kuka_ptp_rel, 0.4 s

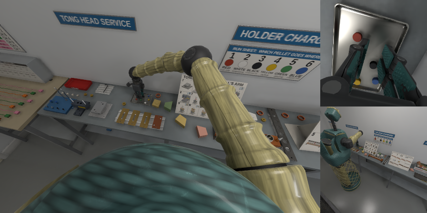R joints 96 -19 47 61 -60 -56 -20, 729 339 880, -1 -1 -100, 100 -2 -1, 28. Torso joints 797. Base. Camera 121 17 1636, 57 14 -81, 23 -97 0

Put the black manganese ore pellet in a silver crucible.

PTP_REL {A1 -0.46, A2 0.32, A3 0.64, A4 0.07, A5 -1.26, A6 -0.34, A7 0.48}
GRIP(12.1)
